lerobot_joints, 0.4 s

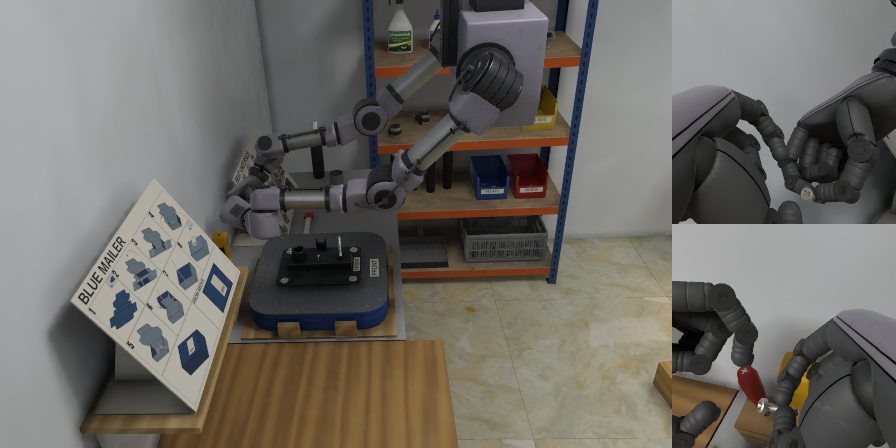R joints 46 -8 38 39 -52 2, 686 -22 263, -13 71 -69, 99 8 -11, 0, tips 16 37 108, 21 50 109, 5 44 67, -12 41 59, -27 39 54. L joints 36 -6 54 65 -50 -50, 681 3 294, 18 -67 -72, -76 37 -54, 19, tips 15 -23 108, 23 -70 110, 5 -44 74, -11 -40 66, -27 -37 59. Torso joints 647. Base. Camera 278 1441 1143, 8 -85 -52, -100 -5 -7
{"right_j1.pos": 45.7, "right_j2.pos": -8.5, "right_j3.pos": 38.1, "right_j4.pos": 38.9, "right_j5.pos": -51.6, "right_j6.pos": 2.2, "right_grip.pos": 0, "right_thumb_x.pos": 15.6, "right_thumb_y.pos": 37.5, "right_thumb_z.pos": 107.7, "right_index_x.pos": 21.1, "right_index_y.pos": 50.3, "right_index_z.pos": 109.1, "right_middle_x.pos": 5.0, "right_middle_y.pos": 43.7, "right_middle_z.pos": 67.1, "right_ring_x.pos": -11.5, "right_ring_y.pos": 40.9, "right_ring_z.pos": 59.1, "right_little_x.pos": -27.4, "right_little_y.pos": 38.6, "right_little_z.pos": 53.7, "left_j1.pos": 36.3, "left_j2.pos": -6.4, "left_j3.pos": 53.6, "left_j4.pos": 65.5, "left_j5.pos": -49.6, "left_j6.pos": -50.1, "left_grip.pos": 20, "left_thumb_x.pos": 15.0, "left_thumb_y.pos": -22.9, "left_thumb_z.pos": 108.4, "left_index_x.pos": 23.0, "left_index_y.pos": -70.1, "left_index_z.pos": 109.9, "left_middle_x.pos": 5.0, "left_middle_y.pos": -43.9, "left_middle_z.pos": 74.1, "left_ring_x.pos": -11.3, "left_ring_y.pos": -40.3, "left_ring_z.pos": 65.9, "left_little_x.pos": -27.0, "left_little_y.pos": -37.4, "left_little_z.pos": 59.3, "t1.pos": 646.9, "forward.pos": 0.0, "left.pos": 0.0, "turn_left.pos": 0.0}

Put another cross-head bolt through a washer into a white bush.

{"right_j1.pos": 45.7, "right_j2.pos": -8.4, "right_j3.pos": 38.1, "right_j4.pos": 38.9, "right_j5.pos": -51.6, "right_j6.pos": 2.2, "right_grip.pos": 0, "right_thumb_x.pos": 17.0, "right_thumb_y.pos": 40.7, "right_thumb_z.pos": 106.4, "right_index_x.pos": 21.3, "right_index_y.pos": 47.0, "right_index_z.pos": 106.7, "right_middle_x.pos": 5.0, "right_middle_y.pos": 43.7, "right_middle_z.pos": 66.6, "right_ring_x.pos": -11.4, "right_ring_y.pos": 40.5, "right_ring_z.pos": 59.2, "right_little_x.pos": -27.1, "right_little_y.pos": 38.7, "right_little_z.pos": 53.6, "left_j1.pos": 34.2, "left_j2.pos": -7.0, "left_j3.pos": 55.3, "left_j4.pos": 66.7, "left_j5.pos": -46.6, "left_j6.pos": -52.5, "left_grip.pos": 12, "left_thumb_x.pos": 15.5, "left_thumb_y.pos": -27.4, "left_thumb_z.pos": 108.4, "left_index_x.pos": 22.5, "left_index_y.pos": -65.6, "left_index_z.pos": 109.9, "left_middle_x.pos": 5.0, "left_middle_y.pos": -44.0, "left_middle_z.pos": 73.3, "left_ring_x.pos": -11.5, "left_ring_y.pos": -39.8, "left_ring_z.pos": 65.4, "left_little_x.pos": -27.3, "left_little_y.pos": -37.2, "left_little_z.pos": 58.9, "t1.pos": 646.8, "forward.pos": 0.1, "left.pos": -0.2, "turn_left.pos": 0.0}
